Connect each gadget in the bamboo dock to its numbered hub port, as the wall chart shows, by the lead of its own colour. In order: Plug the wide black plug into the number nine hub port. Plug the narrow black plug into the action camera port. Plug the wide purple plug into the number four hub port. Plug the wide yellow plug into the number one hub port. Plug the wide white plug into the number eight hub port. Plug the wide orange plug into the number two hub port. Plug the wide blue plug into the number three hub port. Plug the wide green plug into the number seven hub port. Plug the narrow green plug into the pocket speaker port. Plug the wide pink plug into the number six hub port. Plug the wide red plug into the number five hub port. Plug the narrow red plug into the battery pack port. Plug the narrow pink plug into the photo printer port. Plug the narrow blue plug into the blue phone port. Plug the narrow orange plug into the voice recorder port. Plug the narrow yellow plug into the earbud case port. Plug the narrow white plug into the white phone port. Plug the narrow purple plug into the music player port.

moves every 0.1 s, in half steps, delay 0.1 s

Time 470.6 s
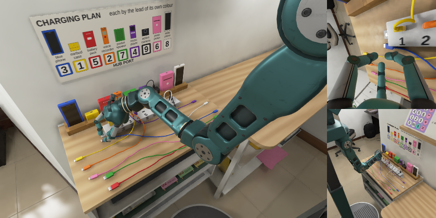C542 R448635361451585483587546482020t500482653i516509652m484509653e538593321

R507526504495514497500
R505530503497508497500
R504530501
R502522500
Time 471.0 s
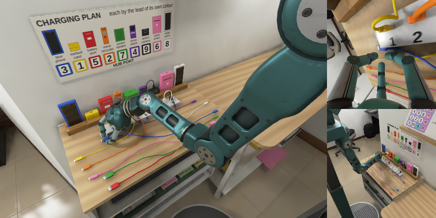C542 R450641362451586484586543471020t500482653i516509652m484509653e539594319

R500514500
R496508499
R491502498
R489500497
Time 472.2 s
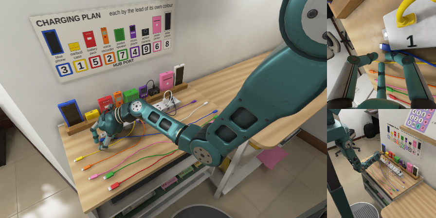C542 R442644357451586484586543472020t500482653i516509652m484509653e536593319

R482500488
R482500488
R487500491
R492500494
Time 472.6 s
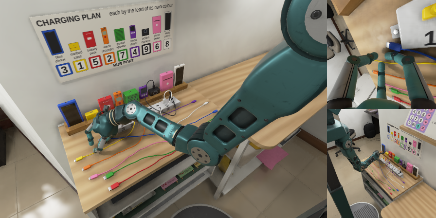C542 R438644354451586484586543472020t500482653i516509652m484509653e534593319

R495500497
R500498500
R504494501
R506490500
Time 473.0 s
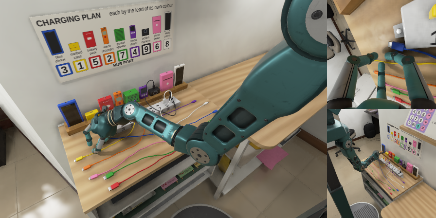C542 R437644354451586484586543472020t500482653i516509652m484509653e533593319

R504486501500498502500
R503488503505492503500
R501490506507484504500
R502492508509476504500
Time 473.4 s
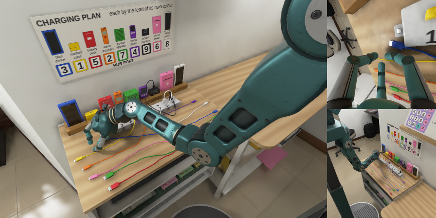C542 R438641354451586484586545476020t500482653i516509652m484509653e534593319

R501492510512472505500
R501492510512470505500
R501490512512470505500
R502490510512470507500
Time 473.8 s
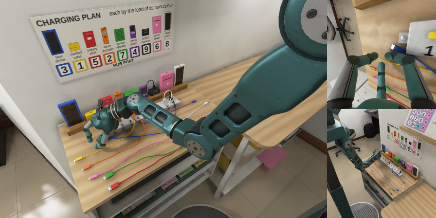C542 R438639356451585481587549499020t500482653i516509652m484509653e532592323

R502490510512470507500
R501492510512470505500
R501492510512472505500
R500494508511476503500
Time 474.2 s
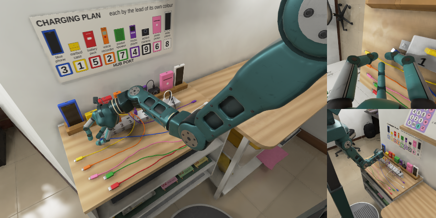C542 R439637358452585478582553523020t500482653i516509652m484509653e529589329

R501494506507480502500
R501494504505486503500
R501498504504490501500
R500498502
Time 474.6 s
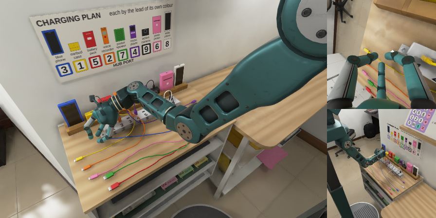C542 R439636359452585477577553536020t500482653i516509652m484509653e526587332

hold
R500500498500500500500
R500500500
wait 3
R498500500503498495500t500497500i503502500m497501500
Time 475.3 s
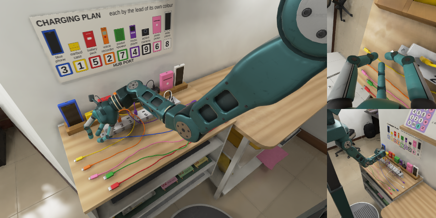C542 R439636360453585477576553538020t500482653i516509652m484509653e525587333

R496500501504496493500
R495498503508494490500t500497500
R495500503509492485500
R495502503510490483500
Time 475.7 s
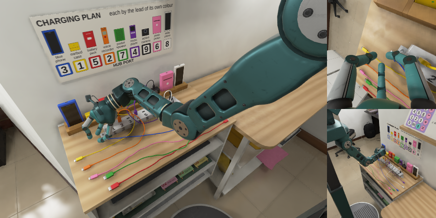C542 R438636360459589479578546543026t500479653i518511652m481511653e523586334

R495504505512490481500
R495506505513488480500
R497508505513488478500
R499510502513488480500
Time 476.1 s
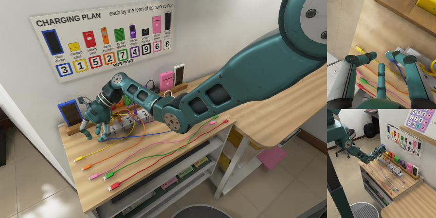C542 R438638361474595484579530553027t500478653i519511652m481511653e517582336

R499510502512490482500
R500514502507494488500
R503518503504496493500
R502522501503498495500
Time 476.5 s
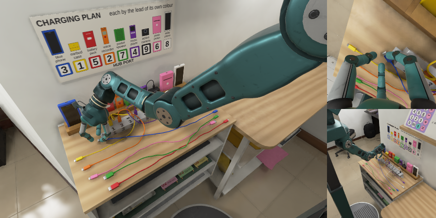C542 R438641362486599490579517559027t500478653i519511652m481511653e512578338

R502522501
R500516502
R499508502
R500504500
